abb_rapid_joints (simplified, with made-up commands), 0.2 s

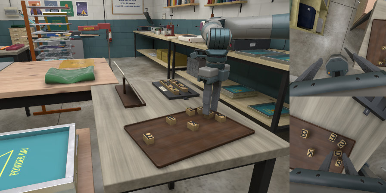R joints 49 87 -54 127 -95 88 -51, 404 -479 38, 0 0 -100, -100 -1 0, 41. L joints 101 3 -82 85 -80 99 -97, 565 -98 219, 0 0 -100, 0 -100 0, 128. Torso joints 682. Base. Camera 1047 -86 361, -59 -72 -35, -77 64 -1
T_ROB_R: MoveAbsJ [48.6,86.6,-53.6,126.9,-95.0,87.6,-50.9], v10, fine, tool0;
T_ROB_R: g_MoveTo 40.8;
T_ROB_L: MoveAbsJ [100.6,3.0,-82.2,85.0,-80.1,99.1,-96.5], v10, fine, tool0;
T_ROB_L: g_MoveTo 128.0;
Set_torso [682.0];
Set_base [0.0,0.0,0.0];

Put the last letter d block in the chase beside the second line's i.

T_ROB_R: MoveAbsJ [47.5,86.6,-54.2,126.7,-96.1,86.2,-50.9], v50, fine, tool0;
Set_base [0.1,0.0,0.0];
